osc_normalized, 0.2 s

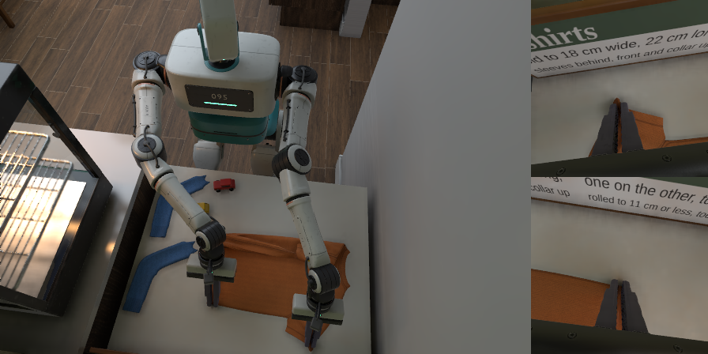R 679 48 748, 46 0 -89, -1 -100 -1, 8. L 753 339 748, 46 1 -89, -1 -100 -1, 6. Base. Camera 857 208 1829, -49 -4 -87, -11 99 1

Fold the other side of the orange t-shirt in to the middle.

[-0.001, 0.015, 0.000, -0.006, -0.012, 0.000, 0.96, 0.001, 0.001, -0.006, -0.010, 0.006, -0.001, 0.98, 0.000, 0.000, 0.000]
